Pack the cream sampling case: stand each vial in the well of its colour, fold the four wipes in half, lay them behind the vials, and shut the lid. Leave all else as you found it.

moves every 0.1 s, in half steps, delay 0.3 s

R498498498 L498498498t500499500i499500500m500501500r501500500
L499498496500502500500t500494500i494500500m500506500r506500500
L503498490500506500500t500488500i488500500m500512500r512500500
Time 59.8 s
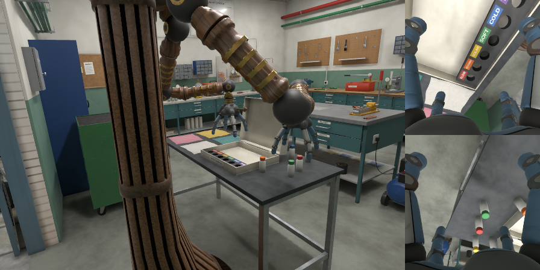C515 R610595520500600500483500598195t500390679i609500679m500609679r391500679e568530425 L543596626500600500517500401195t500610679i610500679m500390679r390500679e439529635

L508498485500512500500t500489500i488500500m500512500r512500500
L511500481500518500500t500491500i489500500m500511500r511500500
L513500478500524500500t500494500i489500500m500511500r511500500
L516498474500526500500t500495500i489500500m500511500r511500500
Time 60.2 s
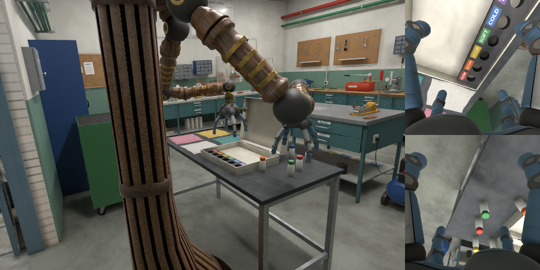C515 R610595520500600500483500598195t500390679i609500679m500609679r391500679e568529425 L544596625500600500514500401182t500601679i601500679m500399679r399500679e439529635

L518498474500526500500t500495500i489500500m500511500r511500500e529490523
L518498474500528498500t500493500i489500500m500511500r511500500e531490523
L518498472500528498500t500492500i489500500m500511500r511500500e531492521
L519498470500528500500t500491500i488500500m500511500r512500500
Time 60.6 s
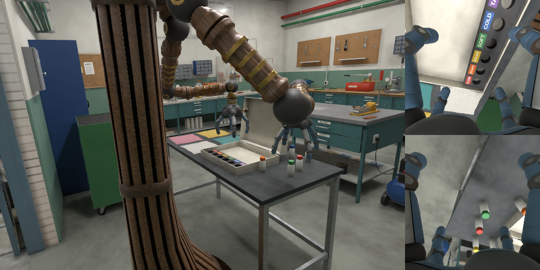C515 R610595520500600500483500599195t500390679i609500679m500609679r391500679e568529425 L547596621500600500496500400160t500592679i588500679m500412679r412500679e444528638

L516498472500528500500t500491500i488500500m500512500r512500500
L516500474500526500500t500491500i488500500m500512500r512500500
L518500474500526500500t500491500i488500500m500512500r512500500
L518498472500528500500t500491500i488500500m500512500r512500500
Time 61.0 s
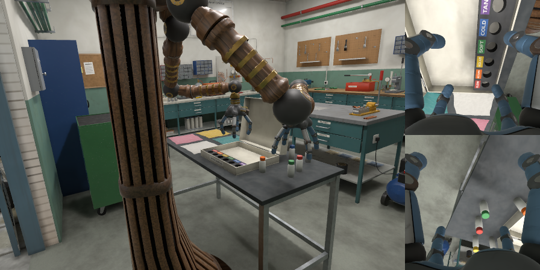C515 R610595520500600500483500599195t500390679i609500679m500609679r391500679e568530425 L552596615500600500471500404135t500581679i573500679m500427679r427500679e452526643

L518498472500528500500t500491500i488500500m500512500r512500500e538488518
L518498472500528498500t500489500i488500500m500512500r512500500
L518500472500528498500t500488500i487500500m500513500r513500500
L516500472500528500500t500488500i488500500m500513500r512500500
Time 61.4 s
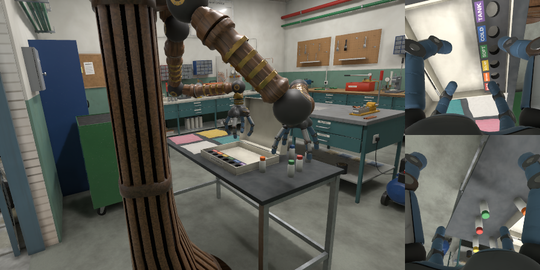C515 R610595520500600500483500599195t500390679i609500679m500609679r391500679e568530425 L556596610499600500454500411113t500571679i560500679m500439679r440500679e457525645

L516498472500528500500t500487500i494500500m500506500r506500500
L518498474500526500500t500487500i495500500m500505500r505500500
L518498474500526500500t500488500e528516488
L518498472500528500500t500493498i487500496m500513496r513500496e525522482
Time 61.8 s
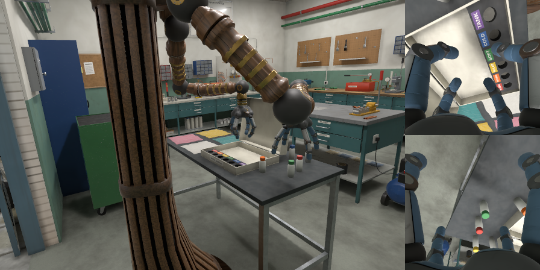C515 R610595520500600500483500598195t500390679i609500679m500609679r391500679e568529425 L560596604500600500436500423084t500557679i546500679m500454679r454500679e465523648

L518498472500528500500t500498500i499500500m500501500r501500500e531508495
L518500472500528498500t500498500m500499500e533506495
L518500472500526498500e525518483
L516498472500526500500e527518482
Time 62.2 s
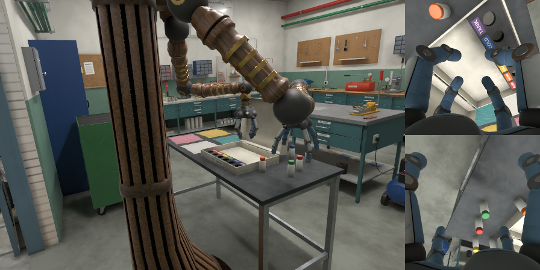C515 R610595520500600500483500598195t500390679i609500679m500609679r391500679e568529425 L564596599499600500421500438063t500544678i539500678m500461678r461500678e471525647

L516498472500528500500i501500500r499500500
L518500472500528500500
L518500474500528500500e535502495
L518498474500528500500e525516482
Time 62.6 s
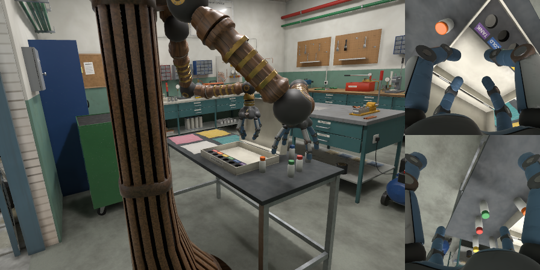C515 R610595520500600500483500599195t500390679i609500679m500609679r391500679e568529425 L569596592500600500409500459065t500543679i542500679m500458679r458500679e479527645

L518498472500526498500e525516480
L516498472500526498500
L516500472500528500500e534502491
L518500474500528500500e532508487
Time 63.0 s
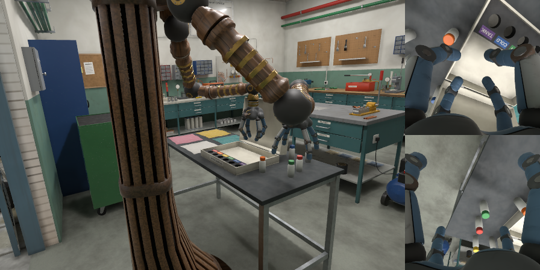C515 R610595520500600500483500598195t500390679i609500679m500609679r391500679e568529425 L573597588500600500403500477065t500543679i543500679m500458679r457500679e484528643

L516500474500526500500e522518477
L513500478500526500500e508534459
L511502477500528498500e500544445
L511504479502528498500e498546443
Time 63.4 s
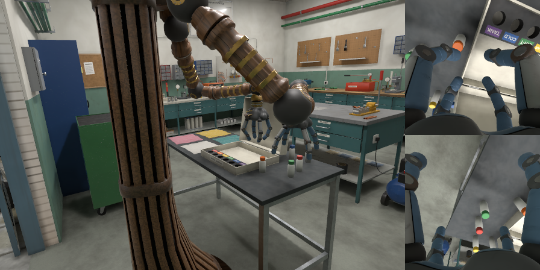C515 R610595520500600500483500599195t500390679i609500679m500609679r391500679e568529425 L577597582500600500400500498065t500543679i543500679m500458679r457500679e490529641

L513508480502526498500e500548433
L516514476500522500500e498552419
L513528480500514500500e496542431
L508544485e500522462
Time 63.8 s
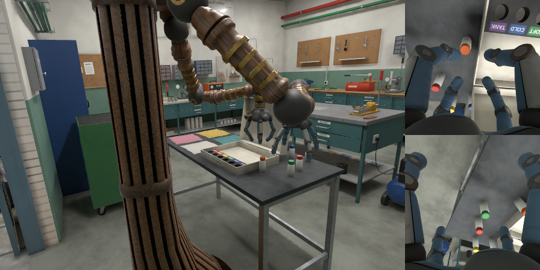C515 R610595520500600500483500599195t500390679i609500679m500609679r391500679e568530425 L581598577500600500402500522065t500543679i543500679m500458679r457500679e490540627

L503546492e497512477
L499536496e493512477
L496520497e494510483
L498506500
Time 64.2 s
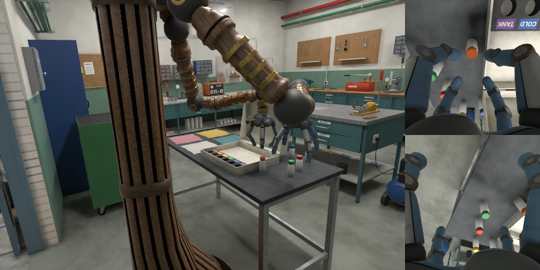C515 R610595520500600500483500599195t500390679i609500679m500609679r391500679e568530425 L583606574499600500404499528065t500542679i543500679m500458679r457500679e489546617

hold
hold
hold
hold
L496498497
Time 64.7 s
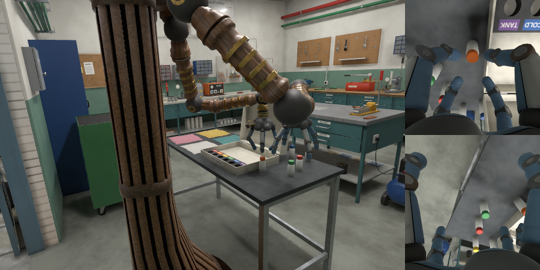C515 R610595520500600500483500599195t500390679i609500679m500609679r391500679e568530425 L583610574500600500404500528065t500542679i543500679m500458679r457500679e488548614

L496496497
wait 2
L498500500t500499500i499500500r501500500
L498506500t500495500i495500500m500504500r505500500
L498514500
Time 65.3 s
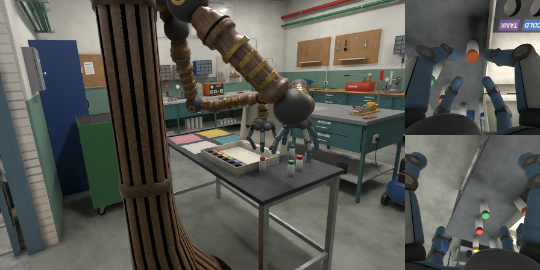C515 R610595520500600500483500599195t500390679i609500679m500609679r391500679e568530425 L583609574500600500404500528065t500542679i543500679m500458679r457500679e487548614

L498522498t500495500i495500500m500505500r505500500
L498530498t500496500i495500500m500505500r505500500e496512475
L498538500t500497499i496500499m500504499r504500499e488520458
L500540500t500490496i485500494m500515494r515500494e487522450
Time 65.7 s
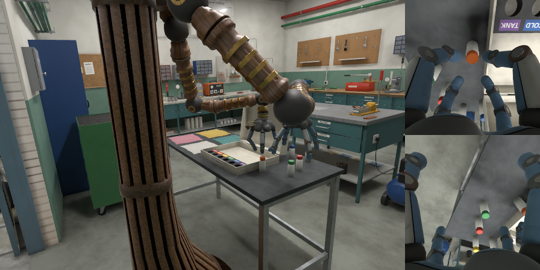C515 R610595520500600500483500599195t500390679i609500679m500609679r391500679e568530425 L583612574500600500404500527058t500538679i539500679m500461679r461500679e487548614

L500538500502500498500t500498499i497500499m500503499r503500499e489520450
L498534500t500493498i490500496m500509497r510500496e491518452
L498524500t500505502i507500503m500494503r493500503e494514459
L498516500t500504502m500495503e499510469
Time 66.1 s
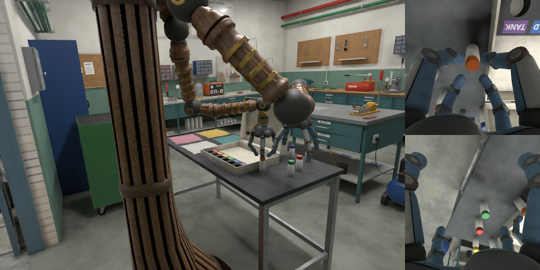C515 R610595520500600500483500599195t500390679i609500679m500609679r391500679e568529425 L584620574500600499404500528041t500531677i529500676m500470676r471500676e484552606

Le502506484
L498502500
hold
L498498500
